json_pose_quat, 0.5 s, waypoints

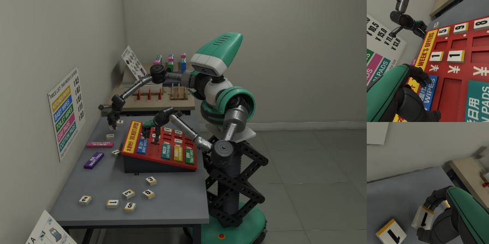R 587 -377 54, 1 0 -100, 15 -99 0, 41, tips 15 19 124, 24 75 125, 7 75 125, -10 40 61, -21 40 55. L 459 50 136, 17 -7 -98, -34 93 -12, 57, tips 15 -11 124, 24 -82 126, 6 -83 126, -10 -40 66, -21 -39 59. Base. Camera 866 1667 967, -31 -86 -41, -94 35 -2
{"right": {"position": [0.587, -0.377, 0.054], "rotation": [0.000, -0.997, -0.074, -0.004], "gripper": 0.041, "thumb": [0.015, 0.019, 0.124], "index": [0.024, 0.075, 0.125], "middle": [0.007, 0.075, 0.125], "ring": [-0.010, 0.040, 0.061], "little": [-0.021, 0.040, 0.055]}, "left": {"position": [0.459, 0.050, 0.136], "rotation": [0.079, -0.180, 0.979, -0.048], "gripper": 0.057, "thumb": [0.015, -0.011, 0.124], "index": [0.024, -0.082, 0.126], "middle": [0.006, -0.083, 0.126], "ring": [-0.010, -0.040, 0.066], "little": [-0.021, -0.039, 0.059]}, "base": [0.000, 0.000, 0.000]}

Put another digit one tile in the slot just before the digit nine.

{"right": {"position": [0.552, -0.336, 0.136], "rotation": [-0.014, -0.916, -0.400, -0.017], "gripper": 0.026, "thumb": [0.017, 0.036, 0.120], "index": [0.023, 0.065, 0.123], "middle": [0.006, 0.066, 0.122], "ring": [-0.010, 0.040, 0.058], "little": [-0.021, 0.041, 0.052]}, "left": {"position": [0.535, 0.175, 0.136], "rotation": [0.035, -0.555, 0.830, -0.047], "thumb": [0.015, -0.010, 0.124], "index": [0.024, -0.083, 0.126]}}
